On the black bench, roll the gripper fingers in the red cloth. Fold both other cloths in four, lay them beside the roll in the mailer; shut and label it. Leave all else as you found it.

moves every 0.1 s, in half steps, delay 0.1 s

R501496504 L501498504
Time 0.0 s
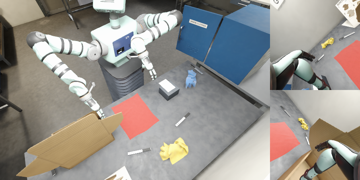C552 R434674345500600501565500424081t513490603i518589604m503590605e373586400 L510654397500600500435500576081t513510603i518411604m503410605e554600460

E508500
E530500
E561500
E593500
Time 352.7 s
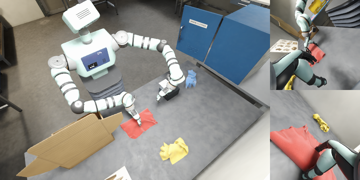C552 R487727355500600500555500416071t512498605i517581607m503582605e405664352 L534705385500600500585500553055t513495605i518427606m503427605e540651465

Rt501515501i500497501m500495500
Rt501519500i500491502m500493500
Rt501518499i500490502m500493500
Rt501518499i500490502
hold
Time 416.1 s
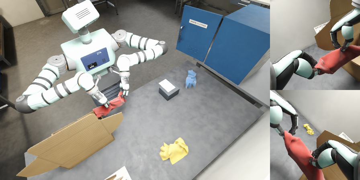C552 R443669354505599516565509425000t513533603i517545605m503545604e355629337 L465670371462590479451500587001t513465603i517452604m504452604e532639439

R459496479 L459496479
R459496476 L459496479
R459494476 L459496476
R459494479 L460496478
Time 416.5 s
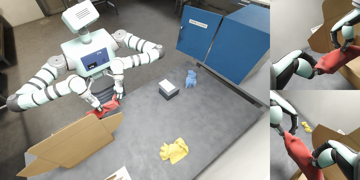C552 R434669349505599516565509425000t513533603i517545605m503545604e343628340 L455670365462590479451500587001t513465603i517452604m504452604e526638429

R459494479 L460496480
R461496479 L460496480
R463496481 L460496480
R461496479 L461498479
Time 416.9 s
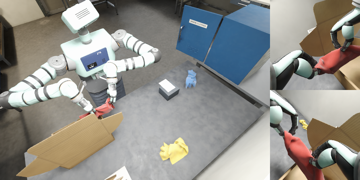C552 R425669343505599516565509425000t513533603i517545605m503545604e332627345 L446670360462590479451500587001t513465603i517452604m504452604e518637420

R461494479 L463498481
R459496479 L460496480
R457496480 L457498480
R459496479 L457498480
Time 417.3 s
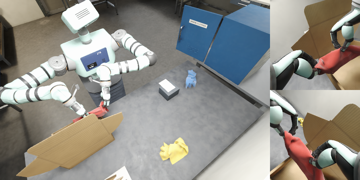C552 R416669338505599516565509425000t513533603i517545605m503545604e322624351 L437670355462590479451500587001t513465603i517452604m504452604e510637413

R459498479 L460498480
R460498480 L463500481
R463498481 L463500481
R465498481 L464500482
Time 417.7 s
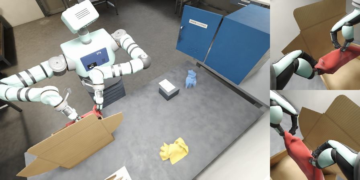C552 R407669333505599516565509425000t513533603i517545605m503545604e315620358 L428671349462590479451500587001t513465603i517452604m504452604e501637408

R468500484 L468502484
R472502486 L475504487
R476506488 L479506489
R479516489 L478516491
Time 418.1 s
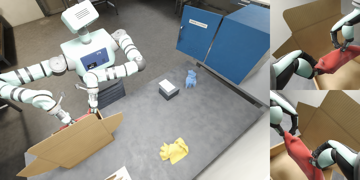C552 R400671328505599516565509425000t513533603i517545605m503545604e312617363 L421672345462590479451500587001t513465603i517452604m504452604e494638405

R480528490 L480530490
R484538492 L484540492
R488542494 L486544495
R493540498 L493542498
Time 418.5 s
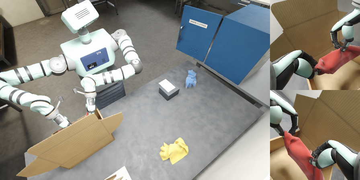C552 R395679326505599516565509425000t513533603i517545605m503545604e311618364 L417680342462590479452500587001t513465603i517452604m504452604e490644404

R497540502 L498540501
R501538504 L501540504
R501536504 L501540504
R500536503 L501536504
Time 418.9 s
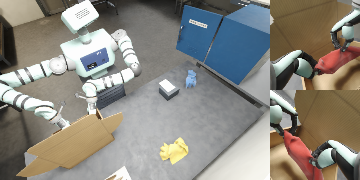C552 R395688325505599516565509425000t513533603i517545605m503545604e311622362 L416690342462590479452500587001t513465603i517452604m504452604e489650404

R502532503 L500534503
R501528504 L500530503
R500522503 L501524504
R500516503 L502516503
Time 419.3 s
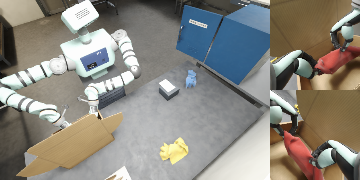C552 R395697325505599516565509425000t513533603i517545605m503545604e312626360 L416698342462590479452500587001t513465603i517452604m504452604e488654405

R501508504 L502510503
R501502504 L501504504
hold
hold
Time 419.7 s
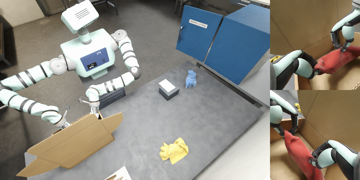C552 R395699325505599516565509425000t513533603i517545605m503545604e312627360 L416700342462590479451500587001t513465603i517452604m504452604e488656405

hold
hold
hold
L504498505
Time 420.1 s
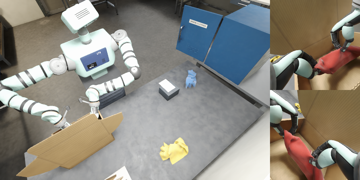C552 R395699325505599516565509425000t513533603i517545605m503545604e312627360 L416700342462590479451500587001t513465603i517452604m504452604e488656405

hold
hold
hold
hold
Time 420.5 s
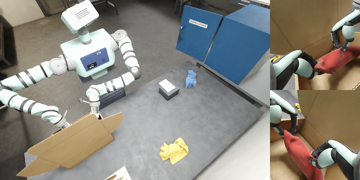C552 R395699325505599516565509425000t513533603i517545605m503545604e312627360 L417700342462590479452500587001t513465603i517452604m504452604e489656406

R502496499500500497500 L501496502500498497500
R503496498499500496500 L502498499501498494500
R502498496498500494500 L504498495501498494500e490490493
R502498493500502493500 L504500492499498496500e490490493
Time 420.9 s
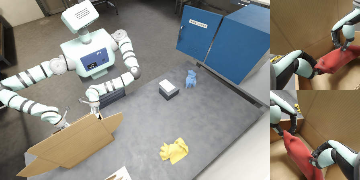C552 R395699324507599515565507425000t513533603i517545605m503545604e312627360 L417701341465591479451501587001t513465603i517452604m504452604e487655405

R506498491500502493500 L506500491498498494500
R507500490498502494500 L507500490500498493500
R507502487498502494500 L507502487501498494500
R506502485498502494500 L506504485499500496500
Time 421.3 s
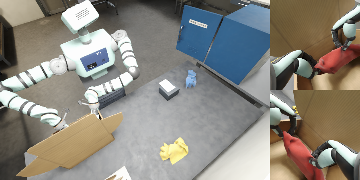C552 R396700321512598515565503424000t513533603i517545605m503545604e312629359 L418702338469593478449503586001t513465603i517452604m504452604e485654404

R506502485499502496500 L506504485499500496500
R507502487501500494500 L509504486501498494500
R507502487498502494500 L509504486501498494500
R509504486498502494500 L507504487498498494500
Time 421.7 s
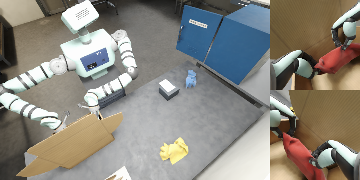C552 R398702317517598515564501423000t513533603i517545605m503545604e313632358 L420703334473594479449505586001t513465603i517452604m504452604e483654403

R509504486498502494500 L507504487498498494500
R508502484498502494500 L509504486501498494500
R509502486500502493500 L509504486501498494500
R511502484498502494500 L511502484499498496500
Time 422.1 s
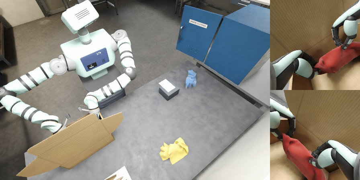C552 R399704314521597514563497422000t513533603i517545605m503545604e314634356 L421705331477595479448506585001t513465603i517452604m504452604e481654403

R511502484498502494500 L511504484499498496500e484490495
R511504484498502494500 L511504484498498494500e482484493
R509504486498502494500 L509504486498498494500e481488495
R509506488499500496500 L509506488501498494500e478492494
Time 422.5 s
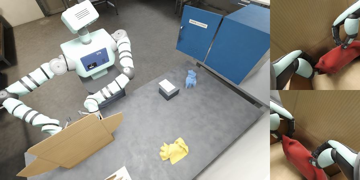C552 R402706309526596513561494421000t513533603i517545605m503545604e316639355 L424707326482596478447509584001t513465603i517452604m504452604e477651402

R504506492499500496500 L507508492501500494500e482498496
R503508498500502493500 L503508498499500496500e483504498
R503510500500502493500 L503510500499498496500
R501510502498502494500 L503512500500498493500
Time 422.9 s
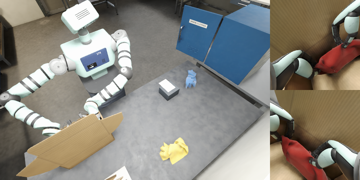C552 R403709307530594512560491421000t513533603i517545605m503545604e317641354 L425710324486597478447511584001t513465603i517452604m504452604e474651401

R500510503498502494500 L500512503500498493500
R500508503498502494500 L500510503499498496500
R501506504498502494500 L501508504499498496500
R501504504499502496500 L501504504501498494500
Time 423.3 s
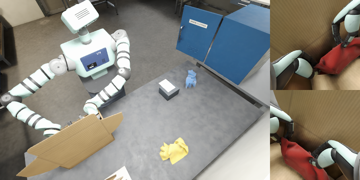C552 R403712306535593511559487420000t513533603i517545605m503545604e316644355 L425713323490597478446513583001t513465603i517452604m504452604e471653401

hold
hold
R501496504499500498500
hold
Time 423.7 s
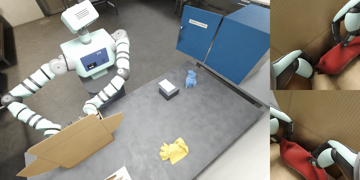C552 R403712306536593511558486420000t513533603i517545605m503545604e316645355 L425714323492597479446514583001t513465603i517452604m504452604e470653401

hold
hold
hold
R504496505
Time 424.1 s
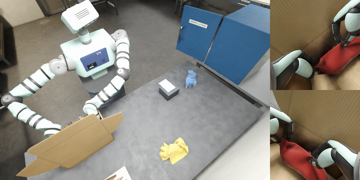C552 R403712306537592510558486420000t513533603i517545605m503545604e316645355 L425714323492597478446514583001t513465603i517452604m504452604e470653401

R505496506
hold
hold
hold
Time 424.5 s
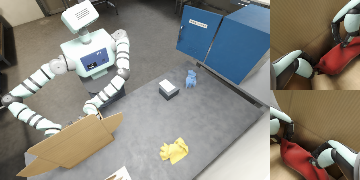C552 R404712307537592510558486420000t513533603i517545605m503545604e316645355 L425714323492597478446514583000t513465603i517452605m504453604e470653401

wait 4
Lt501491497i500507498m500502500
Lt501487495i500510497m500503499
hold
L499496506t501489496i500508497
L499498506t501491497i499507497m500502499
L499498506t500495498i499505498m500501500
L499496506t500503501i500500499m500497501
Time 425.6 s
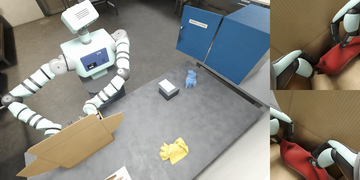C552 R404712307537592510558486420000t513533603i517545605m503545604e316645355 L425714324492597478446514583000t513465603i517452605m504453604e470654401

L499496506t500510501i500494500m500493501
L499496506t500508501i500496500m500495501
L499496506t500512501i500491501m500492501
L499496506t500505501i500497501m500497501
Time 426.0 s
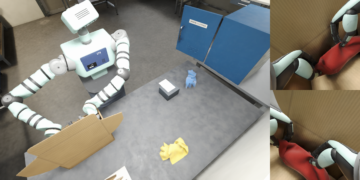C552 R404712307537592510558486420000t513533603i517545605m503545604e316645355 L425714324492597478446514583012t513472604i517448605m504448605e470654401

L499496506t500508500i500493500m500493500
L499496506t500502500i500498500m500498500
L499496506t500506500i500494500m500494500
hold
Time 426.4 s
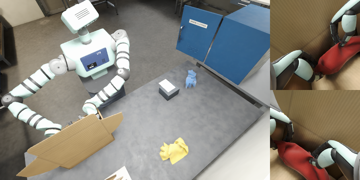C552 R404712307537592510558486420000t513533603i517545605m503545604e316645355 L424714325492597478446514583025t513479604i517442605m504442605e470654401

L501496504t500504500m500496500
Li500498500
hold
L501494504t500502500i500498500m500499500
L499484506i500499500
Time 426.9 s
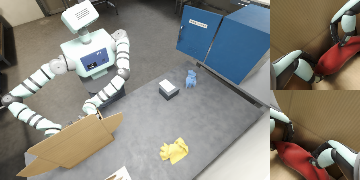C552 R404712307537592510558486420000t513533603i517545605m503545604e316645355 L424714325492597478446514583032t513483604i518438605m503438605e470654401

L500472507
L500462507
L500456507
L503452508e509470496
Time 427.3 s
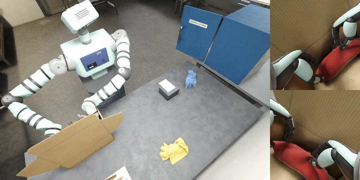C552 R404712307537592510558486420000t513533603i517545605m503545604e316645355 L424708326492597478446514583035t512484604i518437605m503437605e472650401

L502452509500502500500e508460494
L501456512500506500500e515464496
L503462513502512499500
L504468512503522498500
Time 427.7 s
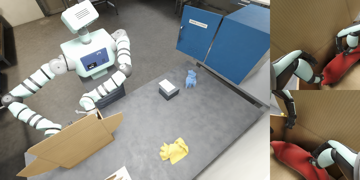C552 R404713307537592510558486420000t513533603i517545605m503545604e316645355 L424699327492597478448514584035t512484604i518437605m503437605e475644400

L504472515505530496500
L503476518506532495500
L503476518506532495500
L502476516505534496500
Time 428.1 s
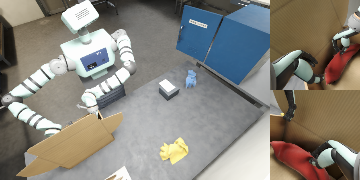C552 R404712307537592510558486420000t513533603i517545605m503545604e316645355 L425693330491598484469512594035t512484604i518437605m503437605e484639401

L503476518505534496500
L505478519505532496500
L503478518505532496500
L503482518505534496500e520486507
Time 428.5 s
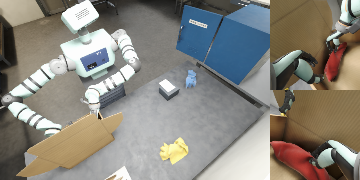C552 R404712307537592510558486420000t513533603i517545605m503545604e316645355 L426689333491599489491510599035t512484604i518437605m503437605e490637403

L503484518505534496500
L502486516504532495500
L504488515502532493500
L504490515501534494500
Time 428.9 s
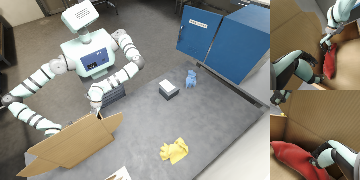C552 R404712307537592510558486420000t513533603i517545605m503545604e316645355 L426686337493600495520506598035t512484604i518437605m503437605e495634405

L502492516502534496500
L502492516504532495500
L502492516504532495500
L502492516501532494500
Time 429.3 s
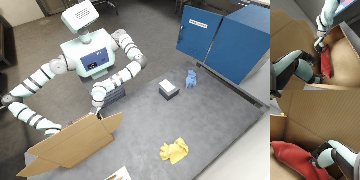C552 R404712307537592510558486420000t513533603i517545605m503545604e316645355 L427685340497600498545503589035t512484604i518437605m503437605e498634406

L504492515501530494500
L504494512502522496500
L502494509502514499500
hold
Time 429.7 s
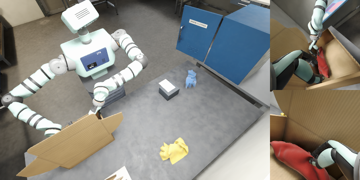C552 R404712307537592510558486420000t513533603i517545605m503545604e316645355 L427684342500600499561501579035t512484604i518437605m503437605e499635407

L501496504500502500500
hold
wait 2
R499496506
R497496510500500503500
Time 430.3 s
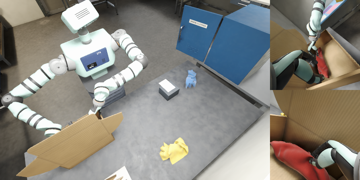C552 R404713307537592510558486420000t513533603i517545605m503545604e316645355 L427684342500600499563500578035t512484604i518437605m503437605e499635407

R497496515498502504500
R493496518496502505500
R493498520495502506500
R493498520495504506500
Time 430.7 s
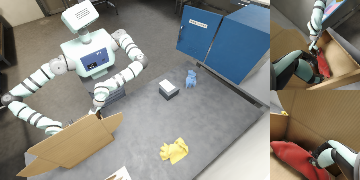C552 R402713310533594507558486420000t513533603i517545605m503545604e314646357 L427684342500600499563500578035t512484604i518437605m503437605e499635407

R493500520495504506500
R492500519495502506500
R492500519495502506500
R492502519496502508500
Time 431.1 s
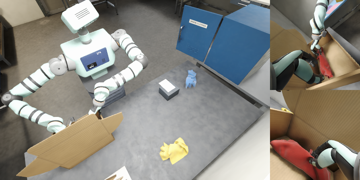C552 R400714313529596503556486419000t513533603i517545605m503545604e312647359 L427684342500600499563500578035t512484604i518437605m503437605e499635407

R493504520496502508500
R493506518495502506500
R493506518496502505500
R493506518496502505500
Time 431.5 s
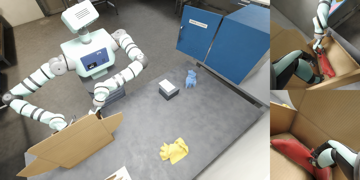C552 R398716317524597500556486418000t513533603i517545605m503545604e311648361 L427684342500600499563500578035t512484604i518437605m503437605e499635407

R495506519496502505500
R493504518496502505500
R495502514496500505500
R497502510
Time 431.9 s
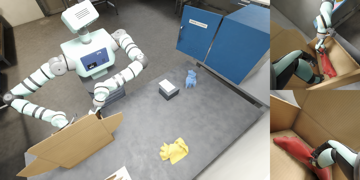C552 R397717319520598497556486418000t513533603i517545605m503545604e310650362 L427684342500600499563500578035t512484604i518437605m503437605e499635407

hold
hold
hold
R503496500497502500500
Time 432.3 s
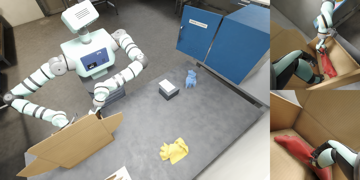C552 R396718320520598497556486418000t513533603i517545605m503545604e310650362 L427684342500600499563500578035t512484604i518437605m503437605e499635407

R505496496
R507496492496500498500
R510496487
R512500483496500498500
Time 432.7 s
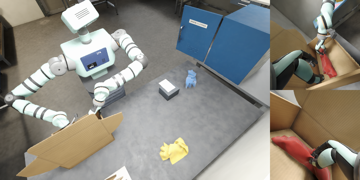C552 R398718317521598494555484418000t513533603i517545605m503545604e310652362 L427684342500600499563500578035t512484604i518437605m503437605e499635407

R513502485496500498500
R513502485496500498500
R513504485496500498500
R511506484496500498500
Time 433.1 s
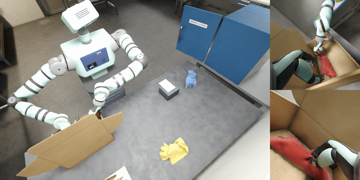C552 R401719313522597492555481419000t513533603i517545605m503545604e313656360 L427684342500600499563500578035t512484604i518437605m503437605e499635407

R510508487498500497500
R509512488498500497500
R508510491495500496500
R506506495
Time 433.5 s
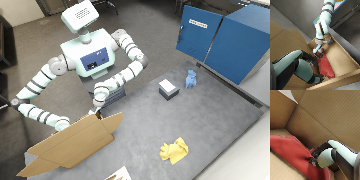C552 R403722310524596490555478419000t513533603i517545605m503545604e315660360 L427684342500600500563500578035t512484604i518437605m503437605e499635407

R503500498496500498500
hold
hold
hold
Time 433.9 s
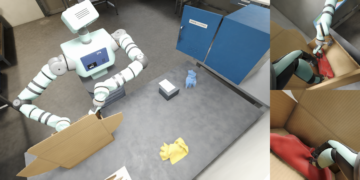C552 R403722309525596488554476420000t513533603i517545605m503545604e315662360 L427684342500600499563500578035t512484604i518437605m503437605e499635407

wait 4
R501498502t501507498i500494498
R503498500t500503499i500498499m501500500
R504498499t500496501i500505500m500505501
R503498498t500494501i500507500m500506501
R503496498t500492501i500508500m500507500
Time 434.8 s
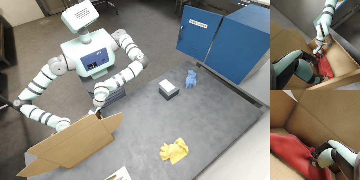C552 R404722309525596488554476420003t513532604i518547605m504548605e315662360 L427684342500600499563500578035t512484604i518437605m503437605e499635407

R504496499i500506500m500506500
R503498500t500495500i500504500
R503496498t500496500i500504500m500504500
R502490499
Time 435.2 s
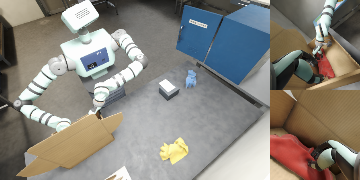C552 R404723308525596488554476420017t513525604i518554605m503554605e316662359 L427684342500600499563500578035t512484604i518437605m503437605e499635407

R501482504
R499476506
R498472507
R496470508e494472495
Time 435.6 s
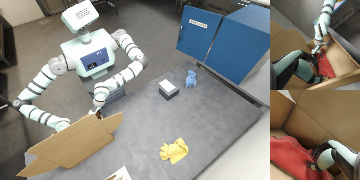C552 R404719308525596488554476420021t512522604i518556605m503556605e315659359 L427684342500600499563500578035t512484604i518437605m503437605e499635407

R498472507
R499478506
R499484506
R499488506
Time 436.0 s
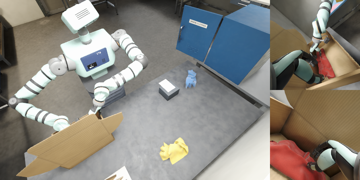C552 R404714309525596488554476420021t512522604i518556605m503556605e314655359 L427684342500600499563500578035t512484604i518437605m503437605e499635407

L500498503
hold
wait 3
Rt500499500i500501500m500501500
R500496503501500502500t500497500i500503500m500503500
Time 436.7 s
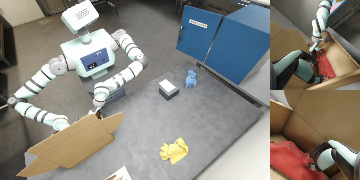C552 R404714309525596488554476420022t512522604i518557605m503557605e314655359 L427684342500600499563500578035t512484604i518437605m503437605e499635407

Rt500496500
R498498504502502503500t500497500
R498498504504502505500t500496500i500504500m500504500
R498496504504500505500i500503500m500503500
